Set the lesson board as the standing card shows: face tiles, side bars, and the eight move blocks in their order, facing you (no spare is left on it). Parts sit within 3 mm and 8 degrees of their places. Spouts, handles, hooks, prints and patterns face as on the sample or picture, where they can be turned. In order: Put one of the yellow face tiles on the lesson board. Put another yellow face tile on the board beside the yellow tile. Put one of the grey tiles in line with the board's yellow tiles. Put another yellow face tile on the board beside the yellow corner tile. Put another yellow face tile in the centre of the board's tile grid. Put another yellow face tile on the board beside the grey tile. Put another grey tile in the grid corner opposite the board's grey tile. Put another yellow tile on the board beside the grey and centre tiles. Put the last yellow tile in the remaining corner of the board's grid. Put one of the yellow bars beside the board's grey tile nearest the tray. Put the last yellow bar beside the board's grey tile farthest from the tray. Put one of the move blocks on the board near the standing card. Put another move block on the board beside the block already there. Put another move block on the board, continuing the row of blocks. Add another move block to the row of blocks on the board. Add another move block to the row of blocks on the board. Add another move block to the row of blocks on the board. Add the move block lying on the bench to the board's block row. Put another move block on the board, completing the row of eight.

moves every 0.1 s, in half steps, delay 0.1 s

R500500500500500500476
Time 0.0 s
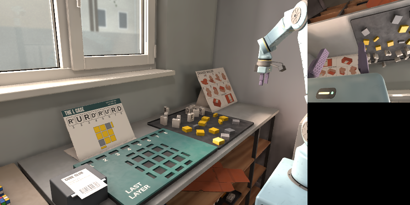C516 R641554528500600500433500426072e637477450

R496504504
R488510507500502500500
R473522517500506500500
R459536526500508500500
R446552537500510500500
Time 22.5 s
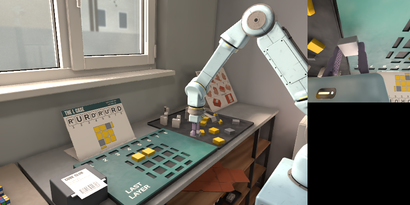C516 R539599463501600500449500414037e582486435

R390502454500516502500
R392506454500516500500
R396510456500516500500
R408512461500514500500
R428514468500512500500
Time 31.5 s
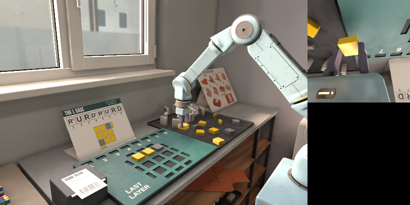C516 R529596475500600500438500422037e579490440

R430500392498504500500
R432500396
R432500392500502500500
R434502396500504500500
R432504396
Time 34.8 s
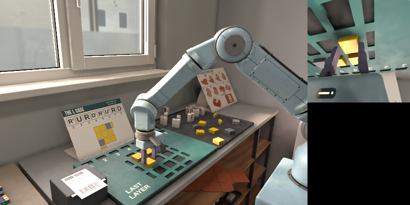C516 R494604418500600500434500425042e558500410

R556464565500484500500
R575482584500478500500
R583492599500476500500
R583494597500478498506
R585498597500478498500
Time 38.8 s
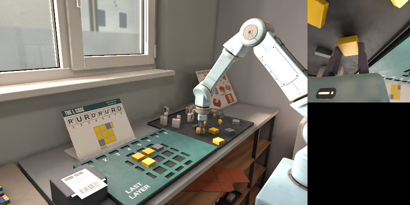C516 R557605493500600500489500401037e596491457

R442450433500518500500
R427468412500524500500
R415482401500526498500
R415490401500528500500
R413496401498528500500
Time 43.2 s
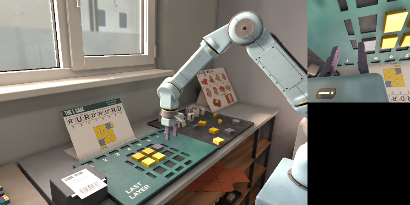C516 R520597455500600499438500421043e574490430

R570500608500492500500
R572500610500494500500
R570500610502494500500
R570500608502492500500
R572498610500492500500
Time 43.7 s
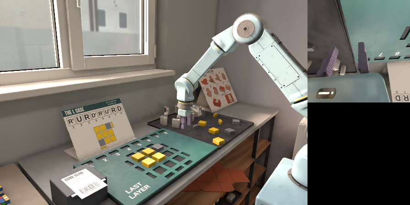C516 R539597485500600500444500417048e585490447

R572500610500494500500
R570504612500494500500
R568508608500492500500
R570512608502492500500
R563520596502494500500
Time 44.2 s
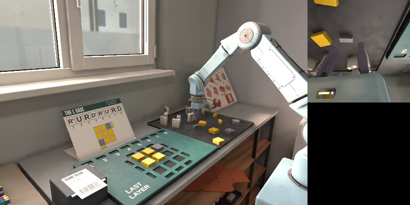C516 R558598516500600500450499413048e596496464

R548526575500496500500
R529528548500496500500
R517526525
R506516508
hold
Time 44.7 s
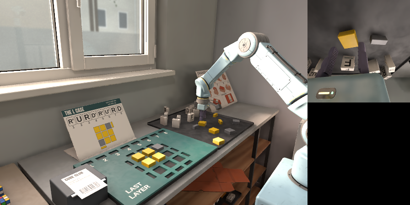C516 R566605528499600499453499412048e600503472

hold
hold
hold
R500510500
R500520500502498498500
R500524500
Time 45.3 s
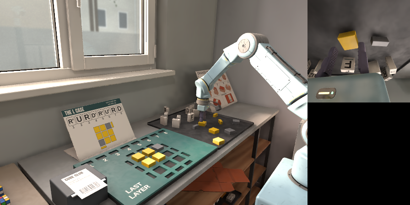C516 R566607528500600500453500412048e599504473

R500522498500500500500
R502516502
R504508504
hold
hold
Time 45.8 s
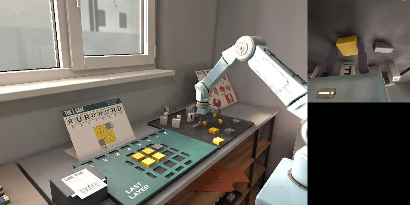C516 R566611528500600500453500412048e598506474

R498500500500500500460
R500500500500500500460
R500500500500500500460
R500500500500500500461
hold
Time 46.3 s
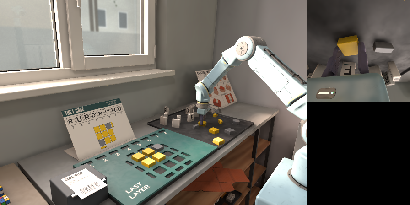C516 R566611528500600500453500412037e598506475

hold
hold
hold
R500488500
R498474498
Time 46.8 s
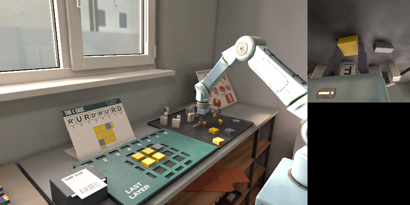C516 R566610528500600500453500412037e598506475

R491454485500502500500
R480444467
R464450436500504500500
R447464413500506500500
R438478398500508498500
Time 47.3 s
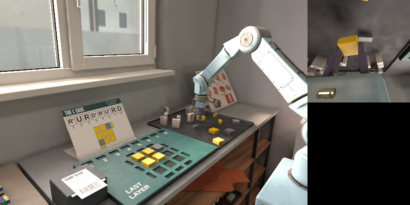C516 R558598515500600501450500413037e596495463

R438488398498508500500
R436494396498508500500
R438498398498508500500
R438500398500508500500
R436500396500508500500
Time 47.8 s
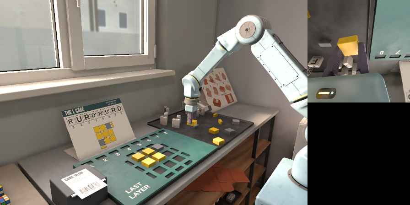C516 R541596487500600500443500418037e587489447

R438500398500508500500
R438502396498508500500
R438502398498508500500
R436504398500508500500
R438508398500506500500
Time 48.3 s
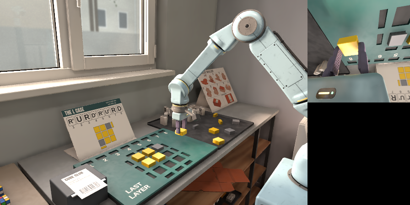C516 R526596461501600500438500422037e579488435

R439514402500506500500
R449522417500506500500
R460528434498506500500
R476528463
R491524485
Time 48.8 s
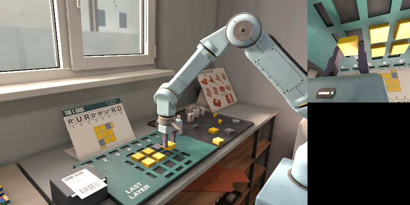C516 R512602439501600499433500426037e568492422

R498514496500500502500
hold
hold
R500504502502500500500
R500508502
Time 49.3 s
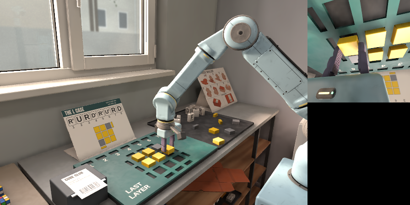C516 R512605438500600500433500426037e566494421

R500512502
R500514502
R500514500
R500510500
hold
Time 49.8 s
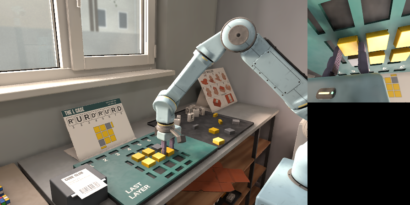C516 R512608438500600500433500426037e564496422

hold
hold
R500500500500500500510
R500500500500500500505
hold
hold
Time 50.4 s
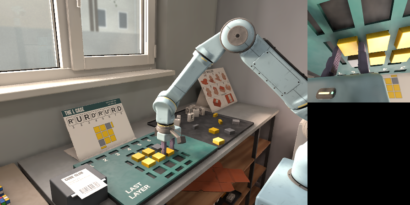C516 R512608438500600500433500426042e564496422

hold
hold
R500486498
R502472500
R519458515500502500500
R542454534500504500500
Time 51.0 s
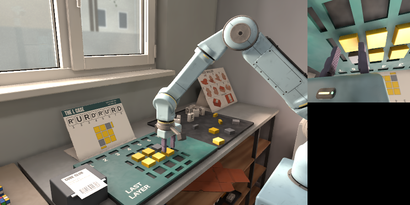C516 R513603439500600500433500426042e568492421

R573464556500508500500
R594482571500510500500
R602492580500512500500
R602496580500512500506
R604498580500512500500
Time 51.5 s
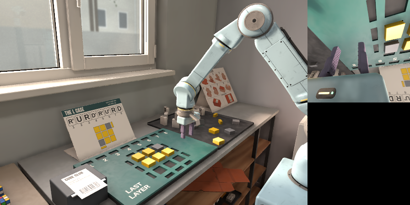C516 R537597458500600500426500433042e583484430

R604500580500512500500
R602500578500514500500
R602500580500514498500
R604500582500512498500
R604504580500512500500
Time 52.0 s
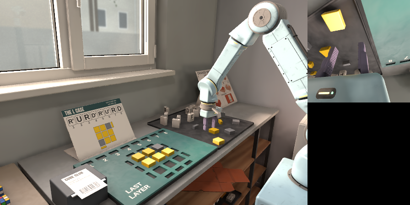C516 R566597481500600500418500442048e597481442

R602508578500512500500
R602512580500512500500
R588520571500510500500
R573526556502508498500
R544528535502506498500
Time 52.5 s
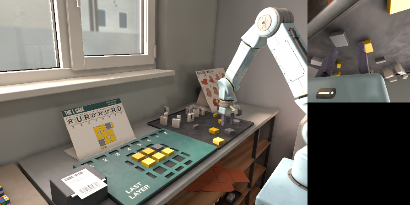C516 R591601500500600500413500451048e608484455

R519524517
R506516504
hold
hold
hold
R500510500
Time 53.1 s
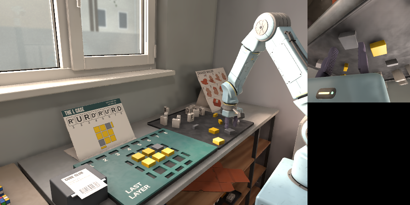C516 R593605503500600500412500452048e609486458

R498520500
R498524500
R500520500
R504514502
R504510504
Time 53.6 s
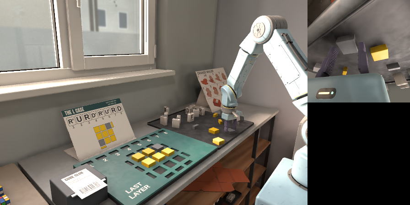C516 R593610503500600500412500452048e608489462

hold
hold
R500498500500500502460
R500500500500500500460
R502500500500500500460
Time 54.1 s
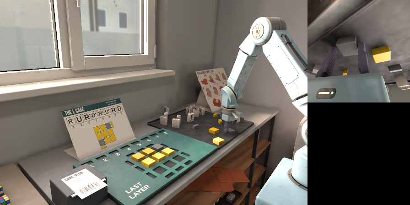C516 R594611503500600500412500452048e608489462

R500500498500500500460
hold
R498500500
hold
hold
